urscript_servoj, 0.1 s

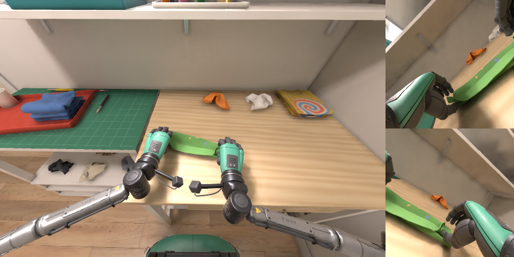R joints 27 47 -68 133 -47 -82 92, 449 -107 36, 67 0 -74, 73 -18 66, 25, tips 15 27 124, 21 67 125, 4 67 125, -13 67 122, -27 69 109. L joints 26 51 -57 129 -37 -56 72, 497 105 34, 67 0 -74, -72 24 -66, 25, tips 15 -27 125, 21 -66 125, 4 -67 126, -13 -67 121, -27 -69 109. Torso joints 191. Base. Head 0 36. Camera 169 0 457, 68 0 -73, 0 -100 0
servoj([0.4752, 0.8148, -1.1862, 2.3268, -0.8158, -1.4265, 1.6013]) # right
rq_move(189) # right
set_thumb([0.015, 0.027, 0.124]) # right
set_index([0.021, 0.067, 0.125]) # right
set_middle([0.004, 0.067, 0.125]) # right
set_ring([-0.013, 0.067, 0.122]) # right
set_little([-0.027, 0.069, 0.109]) # right
servoj([0.4494, 0.8847, -0.9866, 2.2545, -0.6502, -0.9827, 1.2593]) # left
rq_move(188) # left
set_thumb([0.015, -0.027, 0.125]) # left
set_index([0.021, -0.066, 0.125]) # left
set_middle([0.004, -0.067, 0.126]) # left
set_ring([-0.013, -0.067, 0.121]) # left
set_little([-0.027, -0.069, 0.109]) # left
set_torso([0.191])
set_base([0.000, 0.000, 0.0000])
set_head([0.0009, 0.6280])

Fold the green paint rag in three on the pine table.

servoj([0.4877, 0.8262, -1.1381, 2.3952, -0.6373, -1.4703, 1.5078]) # right
set_index([0.021, 0.066, 0.125]) # right
set_middle([0.004, 0.066, 0.125]) # right
servoj([0.5089, 0.9368, -0.9868, 2.3102, -0.4345, -1.0292, 1.1891]) # left
rq_move(187) # left
set_thumb([0.015, -0.026, 0.125]) # left
set_base([0.000, 0.000, 0.0001])
